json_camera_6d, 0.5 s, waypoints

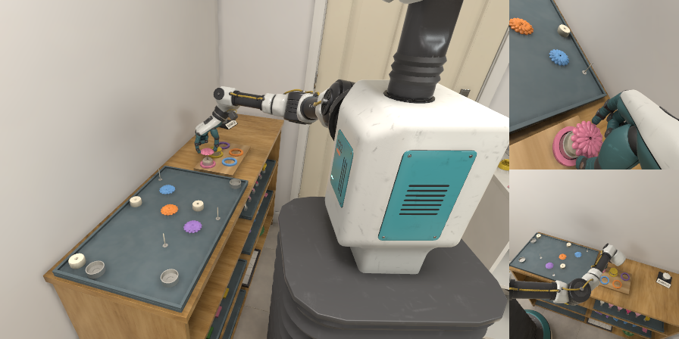R -195 -82 1194, -5 85 52, -94 14 -32, 33, tips 15 13 125, 15 78 126, 7 44 67, -10 41 60, -22 40 54. Base. Camera 650, 4 -85 -52
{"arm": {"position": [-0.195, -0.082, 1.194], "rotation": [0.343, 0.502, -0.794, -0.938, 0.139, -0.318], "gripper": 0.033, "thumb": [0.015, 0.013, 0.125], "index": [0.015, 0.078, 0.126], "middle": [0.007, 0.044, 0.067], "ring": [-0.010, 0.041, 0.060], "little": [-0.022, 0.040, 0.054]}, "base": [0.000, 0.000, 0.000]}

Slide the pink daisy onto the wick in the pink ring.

{"arm": {"position": [-0.196, -0.076, 1.199], "rotation": [0.343, 0.504, -0.793, -0.938, 0.137, -0.318], "gripper": 0.018, "thumb": [0.015, 0.019, 0.124], "index": [0.015, 0.072, 0.125], "middle": [0.007, 0.044, 0.067], "ring": [-0.010, 0.041, 0.059], "little": [-0.021, 0.040, 0.054]}, "base": [0.000, 0.000, 0.000]}
